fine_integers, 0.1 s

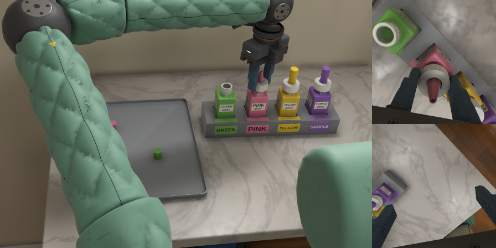R 760 -237 281, 0 0 -100, -34 -94 0, 110. L 753 106 136, 0 0 -100, 71 -71 0, 39. Camera -261 214 829, 77 5 -64, 10 -99 4
76014,-23702,28147,30912,-5469,10,11000,75301,10584,13584,-29006,-11996,-28,3906

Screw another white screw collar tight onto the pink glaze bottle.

76013,-23705,28103,30898,-5473,16,11000,75401,10531,13453,-31063,-4487,-26,3315
